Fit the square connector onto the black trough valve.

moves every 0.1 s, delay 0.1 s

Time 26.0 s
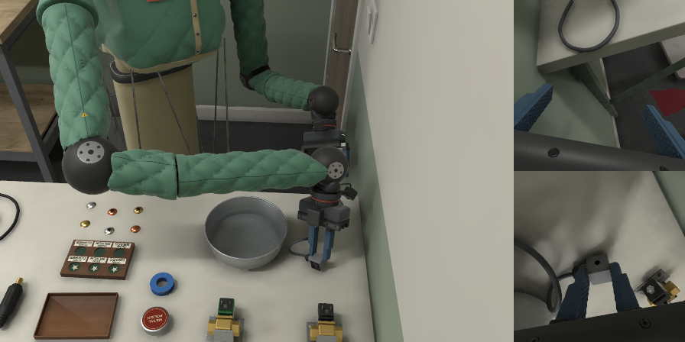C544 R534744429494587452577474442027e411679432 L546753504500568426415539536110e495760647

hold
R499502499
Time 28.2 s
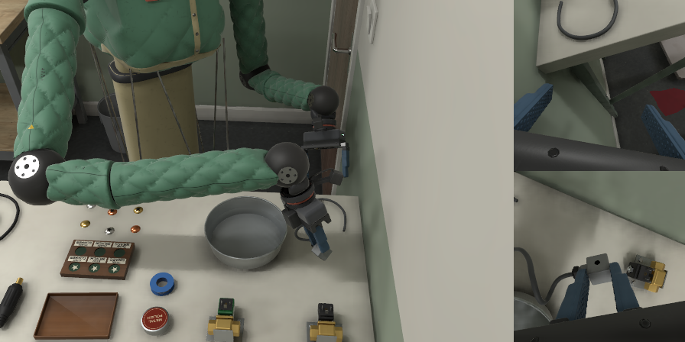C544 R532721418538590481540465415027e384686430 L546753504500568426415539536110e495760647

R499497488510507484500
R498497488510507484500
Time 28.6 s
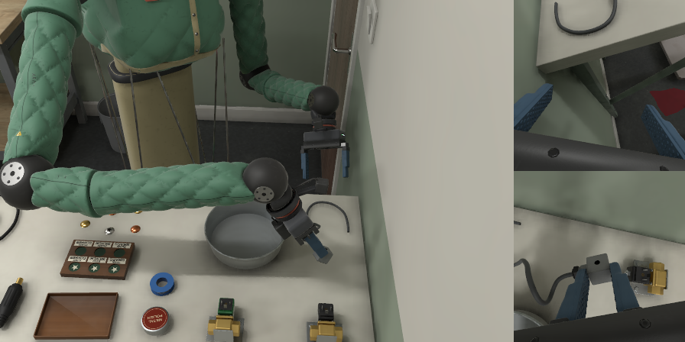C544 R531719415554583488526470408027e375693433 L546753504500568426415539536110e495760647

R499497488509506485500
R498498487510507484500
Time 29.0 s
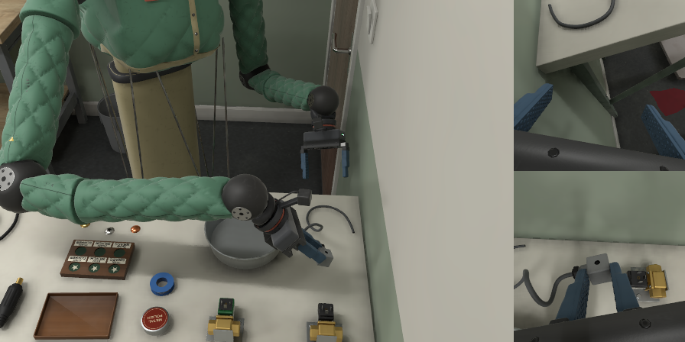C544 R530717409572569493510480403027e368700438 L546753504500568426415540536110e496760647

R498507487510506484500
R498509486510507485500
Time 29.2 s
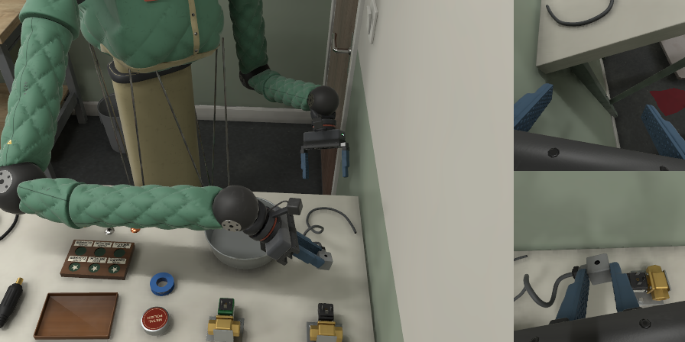C544 R530717408578563494505484401027e365704440 L546753504500568426415540536110e496760647

R498509487509506486500
R498508489507505488500
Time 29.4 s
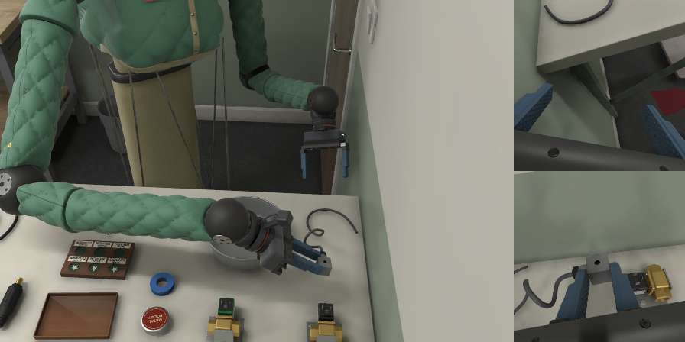C544 R530718404585552494497493400027e363708444 L546753504500568426415540536110e496760647

R498507491505504491500
R499506494503503494500
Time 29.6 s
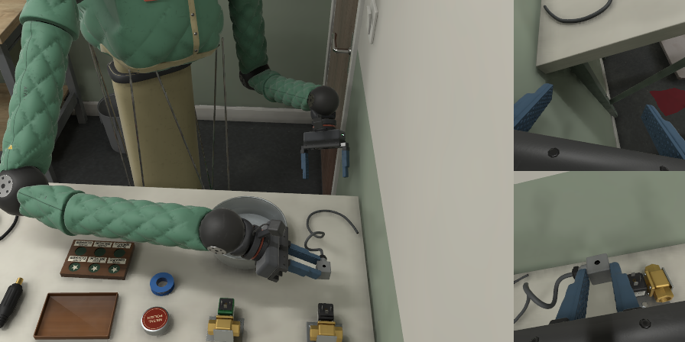C544 R529719403589545493494498400027e362712447 L546753504500568426415539536110e496760647

R499503496502501497500
hold
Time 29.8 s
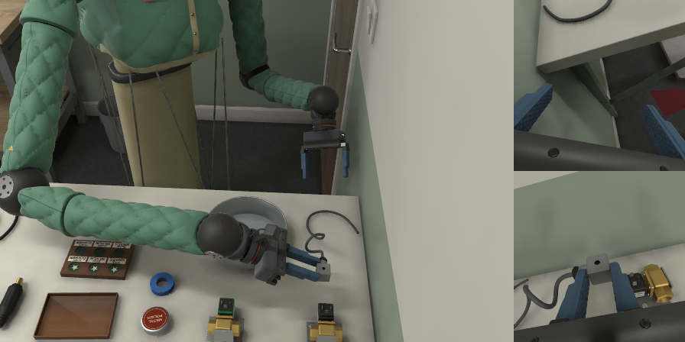C544 R529720402590542492492500400027e361714448 L546753504500568426415539536110e496760647

R500503498
hold
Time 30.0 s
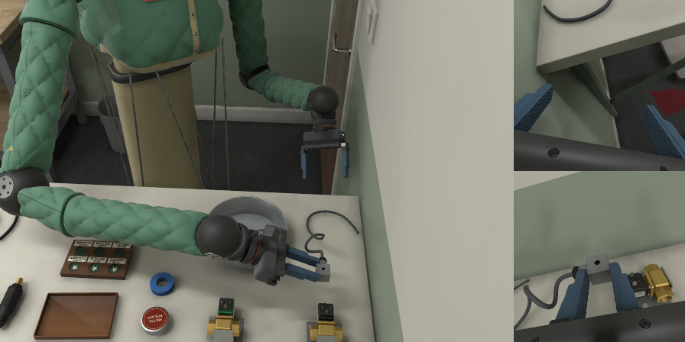C544 R529720402590542493492500400027e361714449 L546753504500568426415539536110e496760647

hold
hold
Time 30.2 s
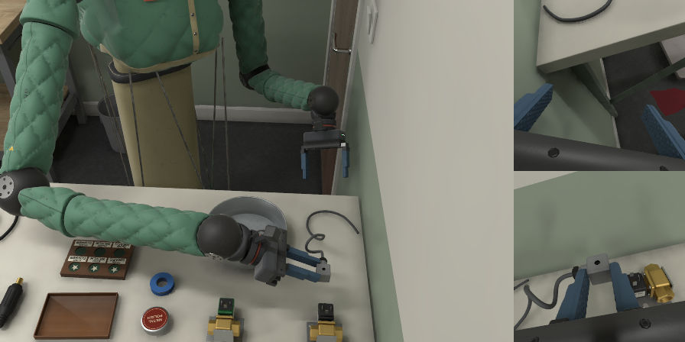C544 R529720402590542493492500400027e361714449 L546753504500568426415539536110e496760647

R499504495
R500505491
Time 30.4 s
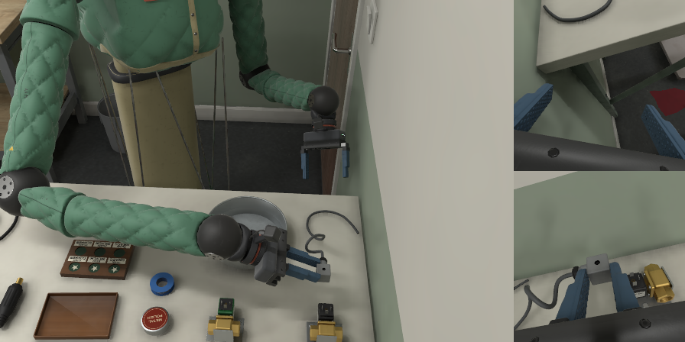C544 R529720402590542493492500400027e361714449 L546753504500568426415539536110e496760647

R501508485500501499500
R501511480
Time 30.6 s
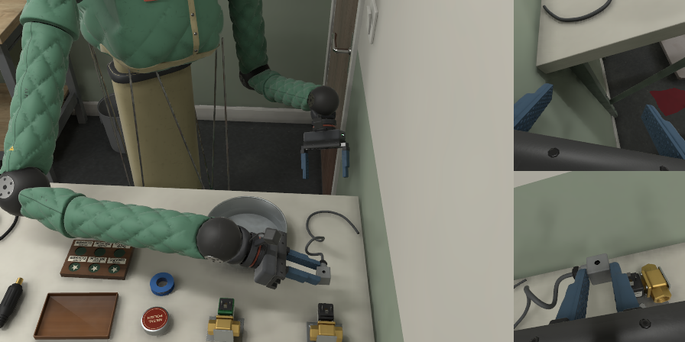C544 R529721400590542493492500400027e362714448 L546753504500568426415540536110e496760647

R501513478
R501512478500501500500
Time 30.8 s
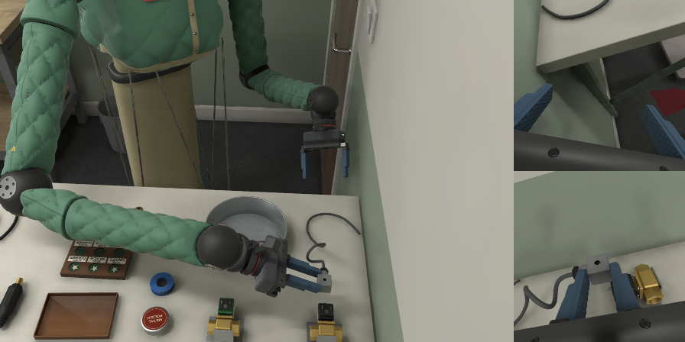C544 R529723396591541492491500400027e363714448 L546753504500568426415539536110e496760647

R501513483
R501512490
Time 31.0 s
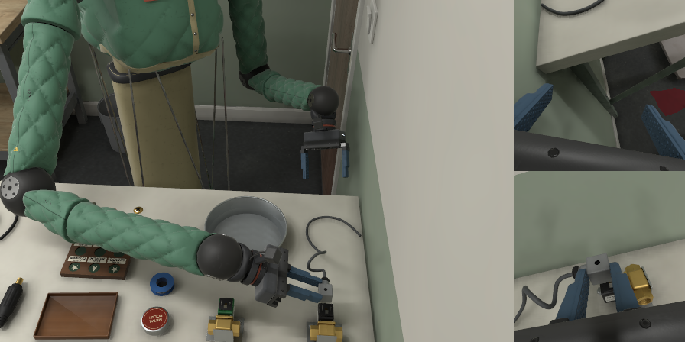C544 R530725392591541491490500400027e365714448 L546753504500568426415539536110e496760647

R500510495500500499500
R500507497
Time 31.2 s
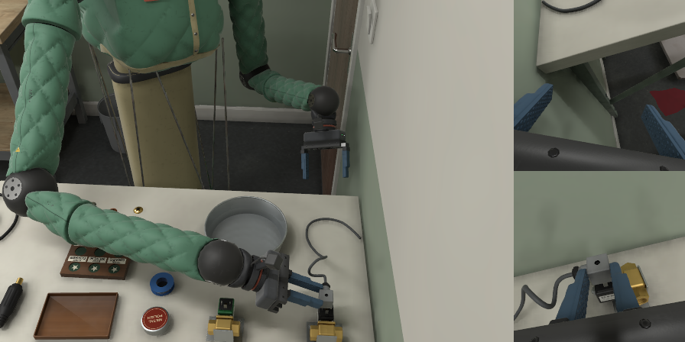C544 R530727391591541491490500400027e366714448 L546753504500568427415539536110e496760647

hold
hold
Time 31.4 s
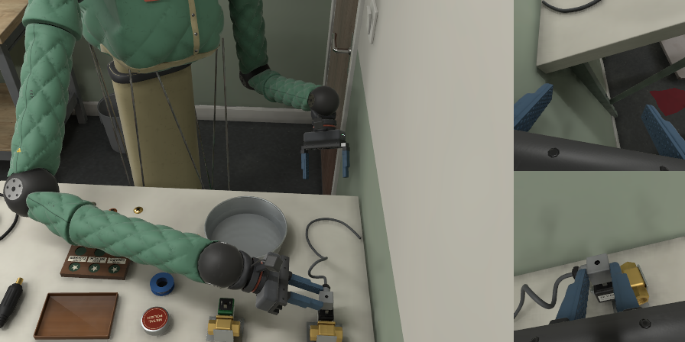C544 R530728391591541491490500400027e366715449 L546753504500568426415539536110e496760647

hold
hold
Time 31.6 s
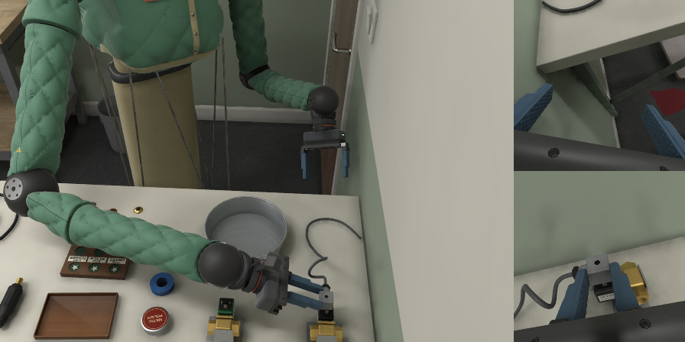C544 R530728391591541491490500400027e366715449 L546753504500568426415540536110e496760647

hold
R500503498
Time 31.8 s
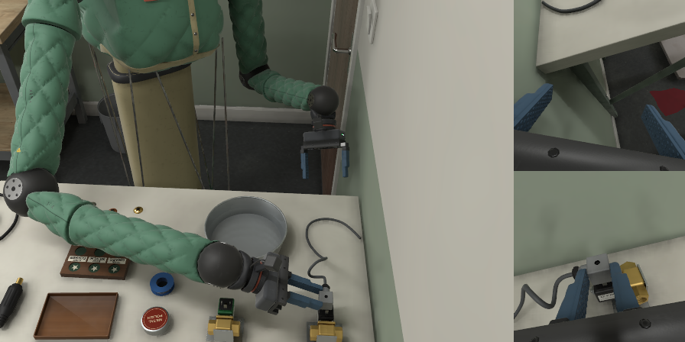C544 R530728391591541491490500400027e366715449 L546753504500568426415540536110e496760647

hold
R500504497
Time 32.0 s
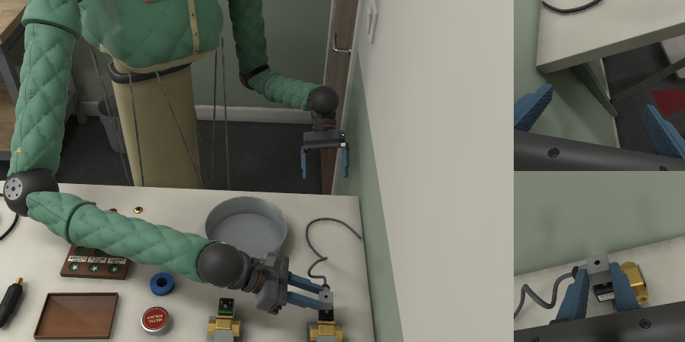C544 R530728391591541491490500400027e366715449 L546753504500568426415539536110e496760647

hold
hold
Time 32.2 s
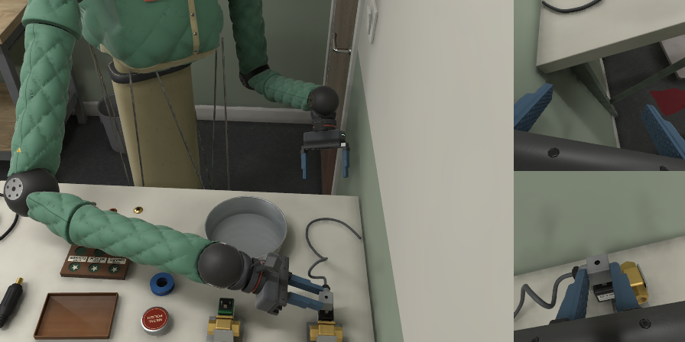C544 R530728390591541491490500400027e366715449 L546753504500568426415539536110e496760647

hold
R501504498
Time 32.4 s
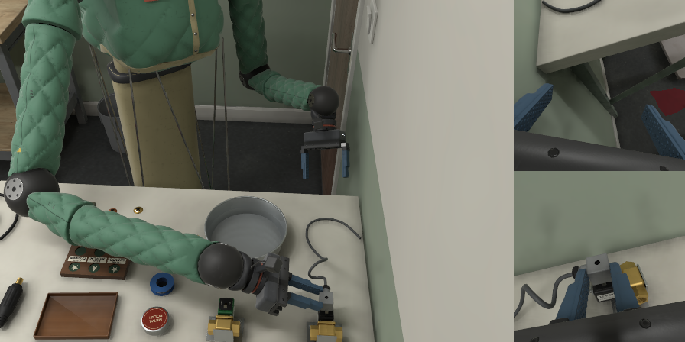C544 R530728390591541491490500400027e366715449 L546753504500568426415539536110e496760647

R502505498
R502506498
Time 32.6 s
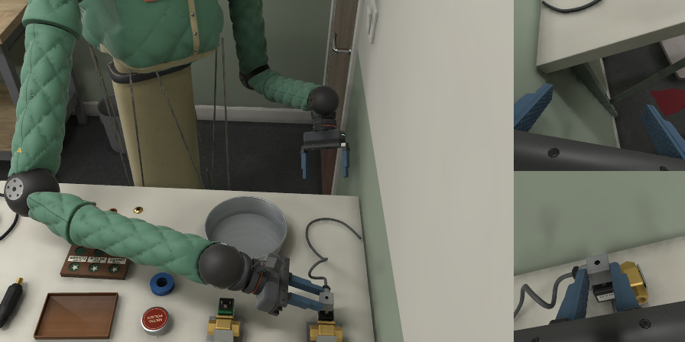C544 R530729390591541491490500400027e366715449 L546753504500568426415539536110e496760647

R502507497
R502507498
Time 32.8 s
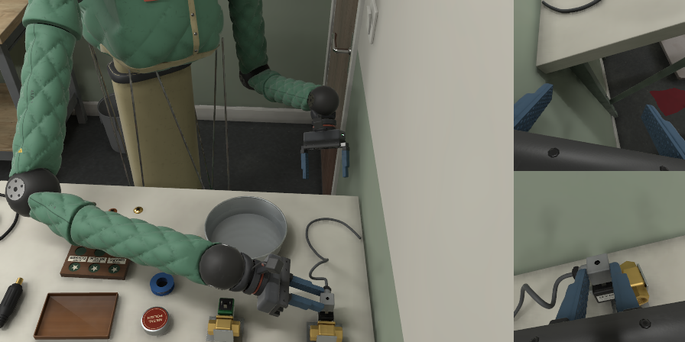C544 R531729390591541491490500400027e367716449 L546753504500568426415539536110e496760647

R501507498
R500508498
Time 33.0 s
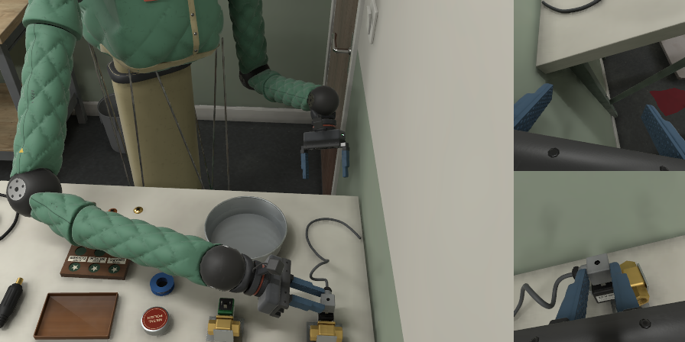C544 R531730390591541491490500400027e368716449 L546753504500568426415540536110e496760647

R500509498
hold
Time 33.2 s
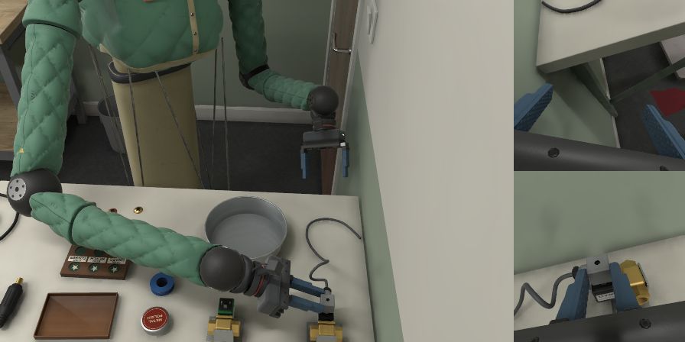C544 R531730390591540491491500400027e368716450 L546753504500568426415540536110e496760647

hold
hold
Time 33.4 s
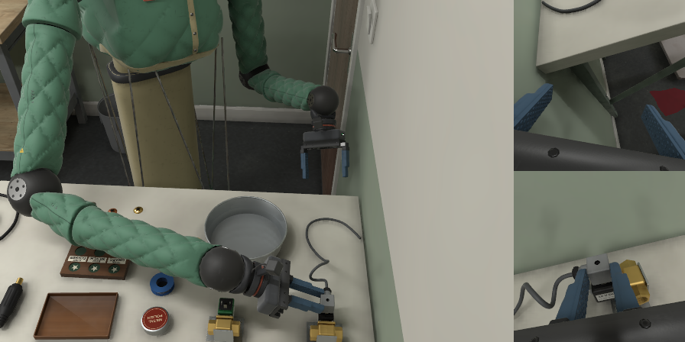C544 R531730390591539491490499400027e368716450 L546753504500568426415540536110e496760647

R501509498
R502511498
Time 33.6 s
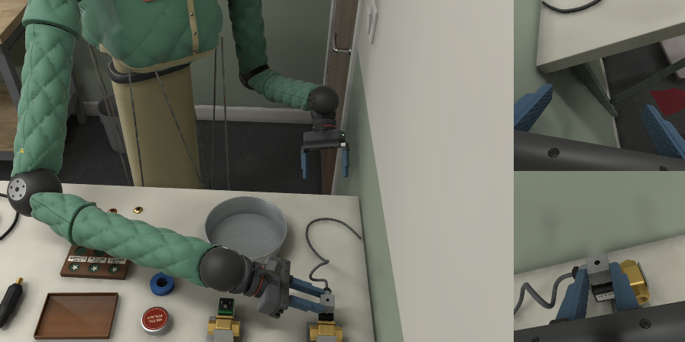C544 R531731390591540491490500400027e368716450 L546753504500568426415540536110e496760647

R502512498501500502500
R503513497
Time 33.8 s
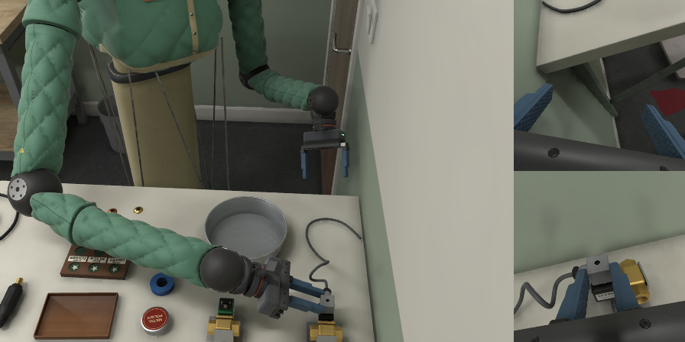C544 R531731390591539491490500400027e368717450 L546753504500568426415540536110e496760647

R503514497501500503500
R504514497
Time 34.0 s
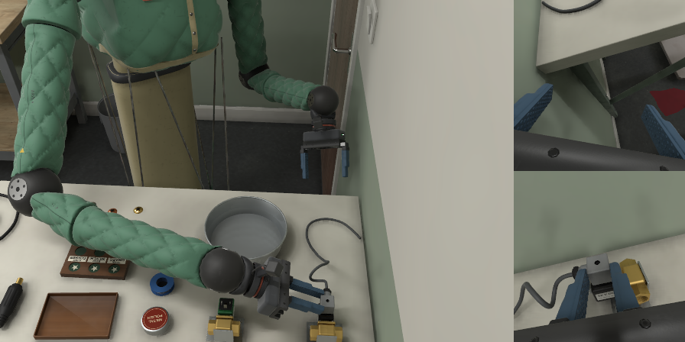C544 R531731390591540491491500400027e368717450 L546753504500568426416540536110e496760647

R504515497500500503500
R504515497500500503500
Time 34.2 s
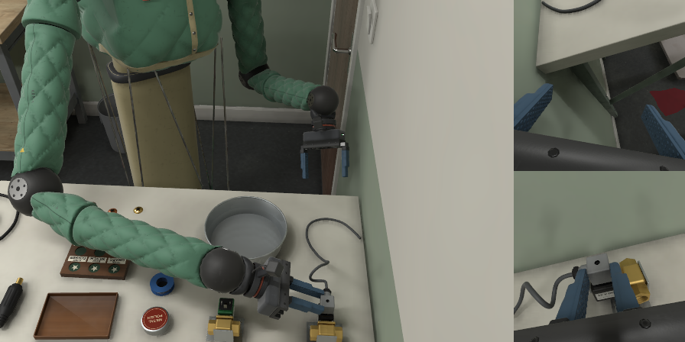C544 R531731390591540491491500400027e369716450 L546753504500568426416540536110e496760647

hold
R504514497501500504500
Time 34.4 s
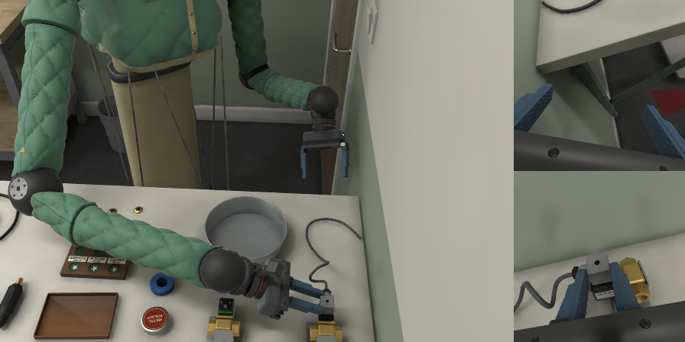C544 R531732390591541491491499400027e369716450 L546753504500568426416540536110e496760647

R504513497
R504513497
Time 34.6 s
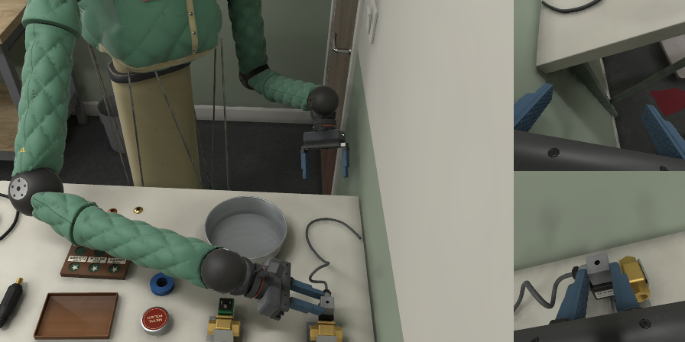C544 R531732390590542492491500400027e369716449 L546753504500568426416540536110e496760647

R504514497
hold
hold
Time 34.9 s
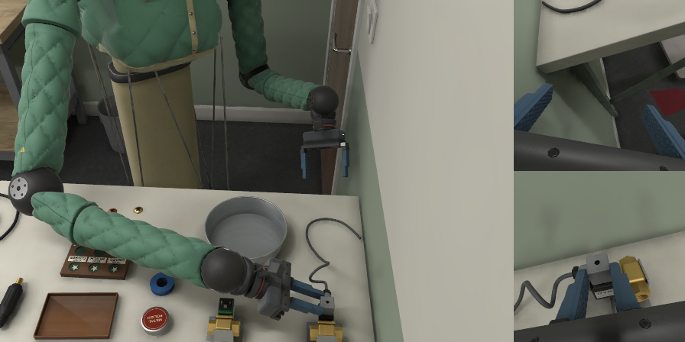C544 R531732390590542492491500400027e369716449 L546753504500568426416540536110e496760647

hold
R499501498500500501500
R499499499500500500500
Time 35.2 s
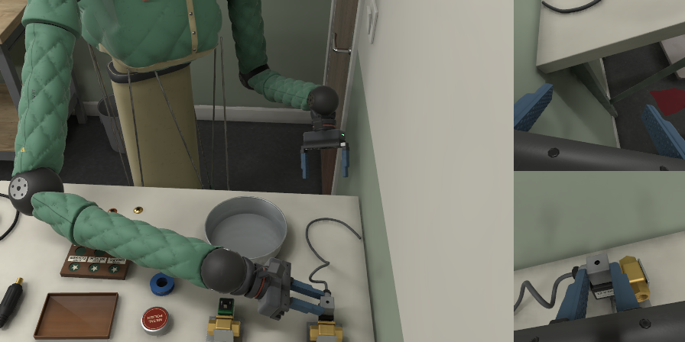C544 R531732390590542492491500400027e369716449 L546753504500568426415540536110e496760647

hold
hold
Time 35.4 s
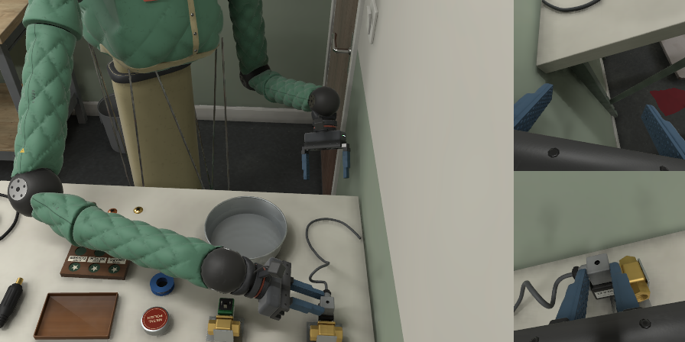C544 R531732390590542492491500400027e368716449 L547753503500568427415539536110e496760647

hold
hold
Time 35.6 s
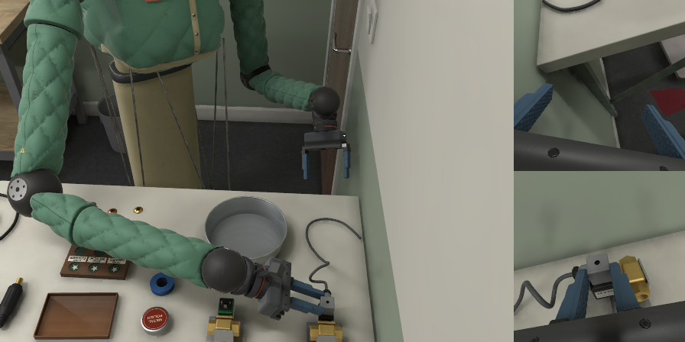C544 R531732390590543492491500400027e367716449 L547753503500568427415539536110e496760647

hold
hold
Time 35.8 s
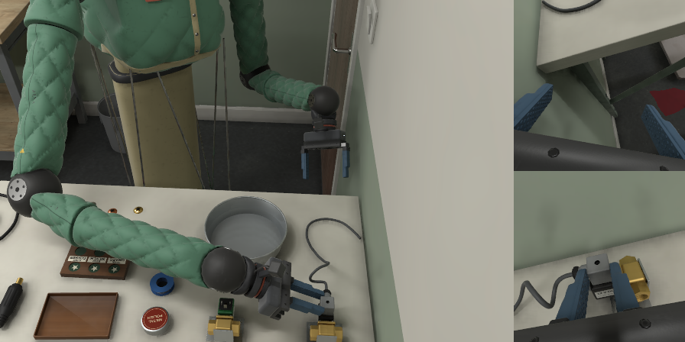C544 R531732390590543492491500400027e367716449 L546753504500568427415539536110e496760648

R500501499
R500503499500500499513
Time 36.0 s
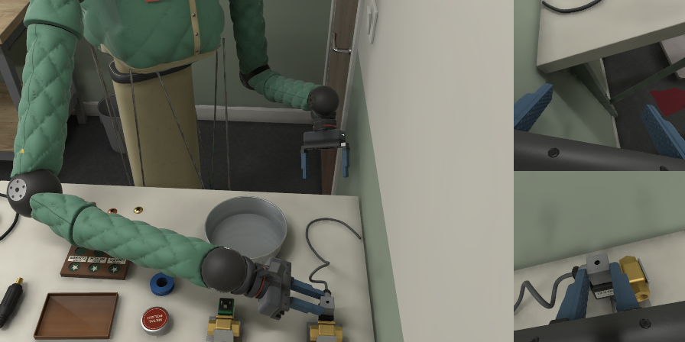C544 R531732390590543492491500400027e367716449 L546753504500568426415539536110e495760648

hold
hold
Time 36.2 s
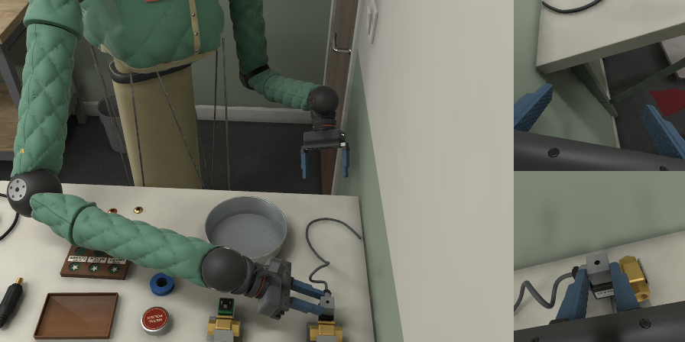C544 R531732390590542491491500400027e367716449 L546753504500568426415540536110e495760648

hold
hold
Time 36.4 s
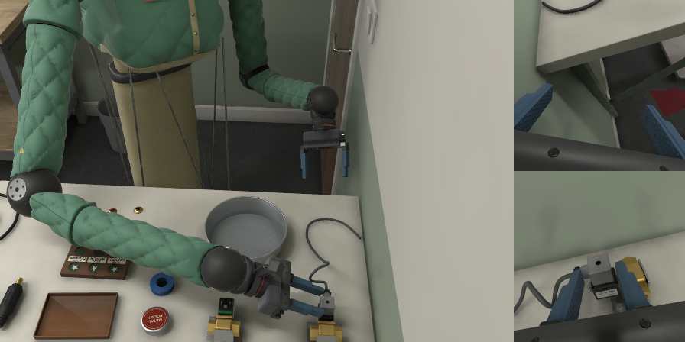C544 R531732391590542491491500400040e367716449 L546753504500568426415540536110e495760647

R498503497
R495501498
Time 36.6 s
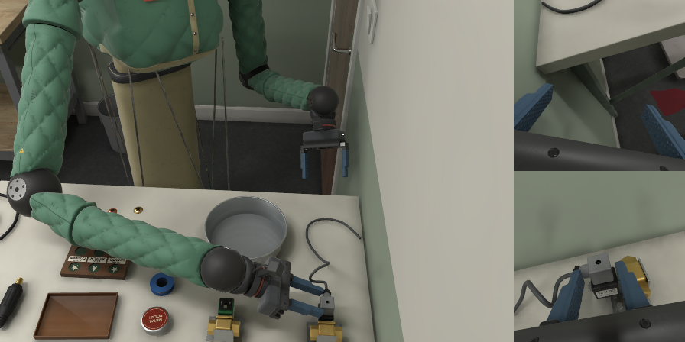C544 R531732391590542491491500400040e368716449 L546753504500568426416540536110e496760647

R489497499
R484493499
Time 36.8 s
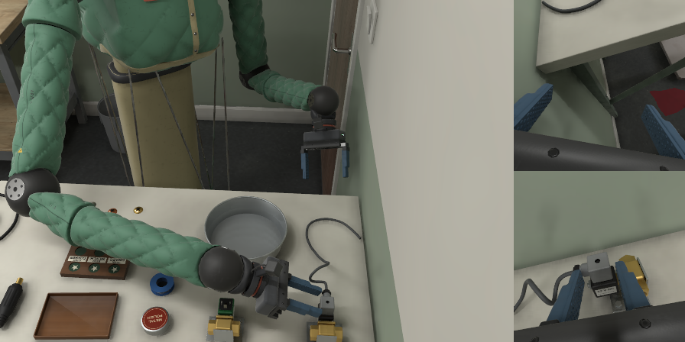C544 R529732391590542491491500400040e367716449 L546753504500568426415539536110e496760647

R476487499
R472483501
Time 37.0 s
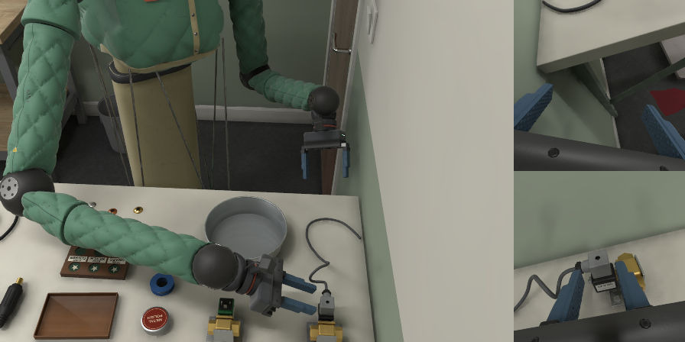C544 R526729391590542491491500400040e363715449 L547753504500568426415539536110e496760647

R468478501
R467476501
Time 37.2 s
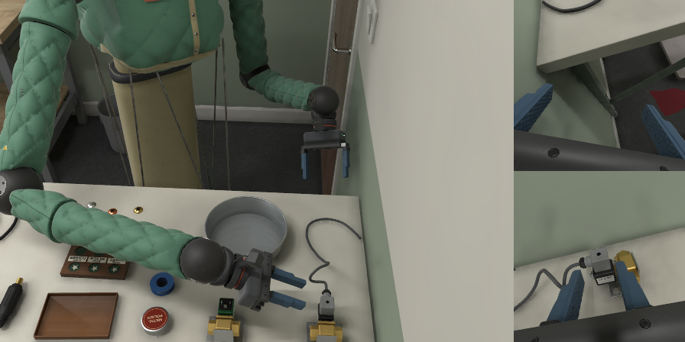C544 R520725392590542491490500400040e357714449 L546753504500568426415539536110e496760647

R468477500
R470479500
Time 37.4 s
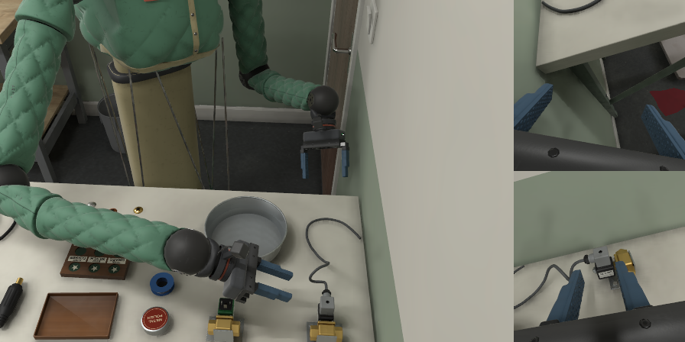C544 R512719392590542491490499400040e350711449 L546753504500568426416540536110e496760648

R478485499
R487492499
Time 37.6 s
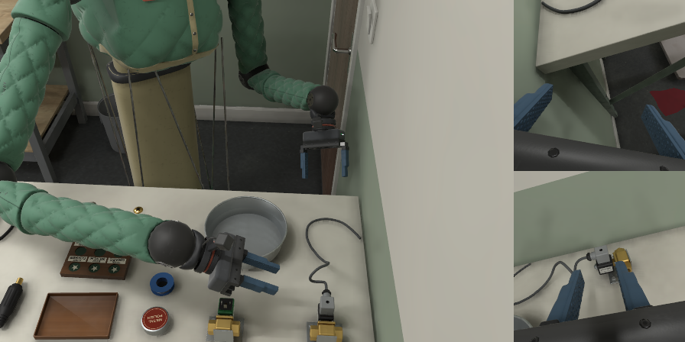C544 R506714393590542491490499400040e344709449 L546752504500568426416540536110e496760647

R495499499
R498501498
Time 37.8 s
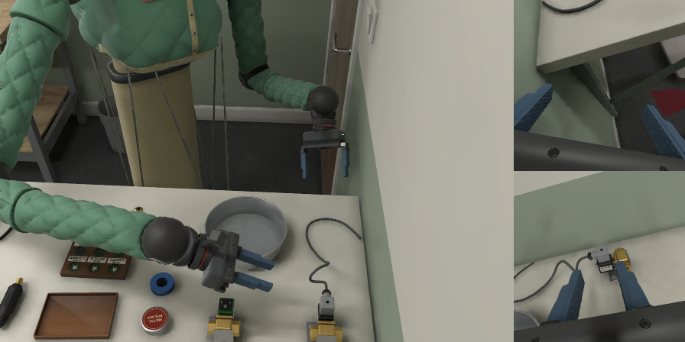C544 R504712393590542491491500400040e342708448 L546753504500568426415540536110e496760647

hold
R499502498
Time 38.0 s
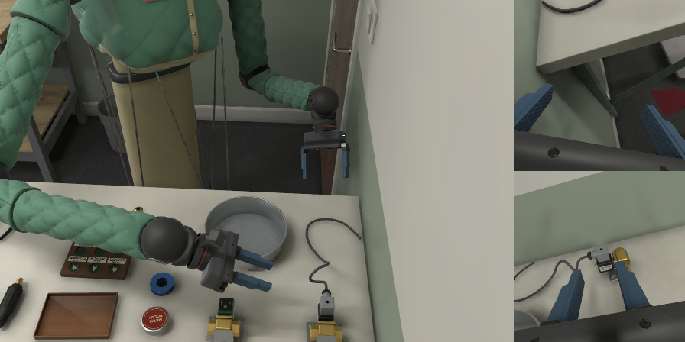C544 R504712393590542491491500400040e341707449 L546753503500568427415539536110e496760647

hold
R499502498
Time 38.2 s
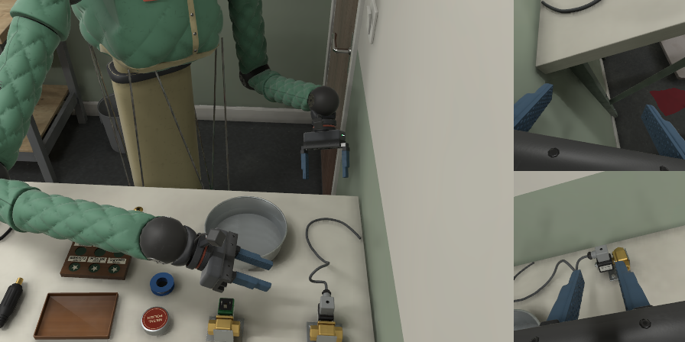C544 R504712393590542491491500400040e340707449 L546753504500568427416539536110e496760647

hold
L500502498
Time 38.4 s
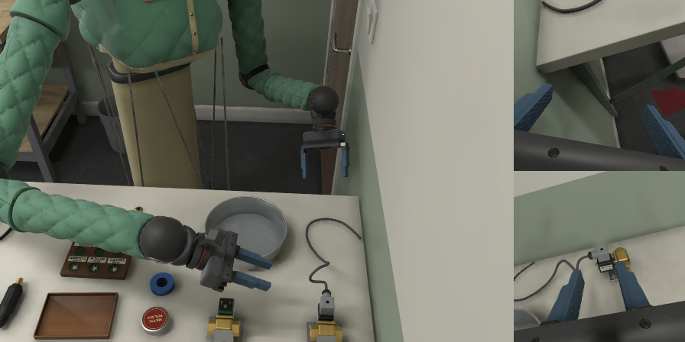C544 R504712393590542491491500400040e341707449 L546753504500568426415540536110e496760647

R500503498
R500503498
